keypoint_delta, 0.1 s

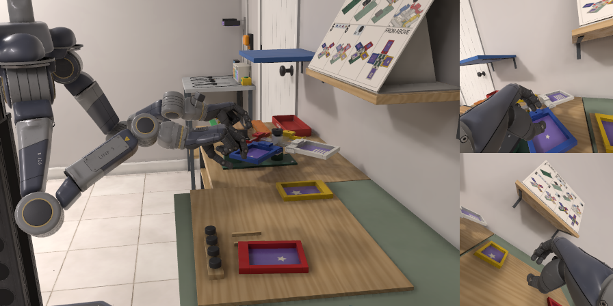R 7 362 1079, 63 77 5, 77 -64 5, 27, tips 15 26 124, 24 68 125, 6 68 126, -10 40 66, -21 40 59. L 36 363 1375, 68 73 -10, -59 47 -65, 27, tips 15 -25 125, 23 -68 126, 7 -68 125, -10 -40 66, -21 -39 59. Base. Camera 517, -1 31 95, 100 2 0

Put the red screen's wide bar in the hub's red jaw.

R498499501504497500497503499t500500500i500500500m500500500r500500500l500500499 L498499501501500499501500499t500500500i501500500m500500500r500500500l500500500 B509497500
